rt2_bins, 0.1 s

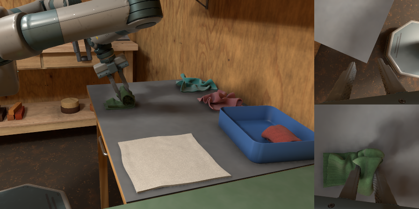R 508 -161 837, 37 -10 -92, 90 -22 38, 27. L 443 169 939, 9 -24 -97, -94 -34 0, 50. Base. Camera 76 -1135 1203, 48 80 -35, 86 -51 3

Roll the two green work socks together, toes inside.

0 128 128 128 128 128 128 202 128 128 128 128 128 128 155 128 128 128
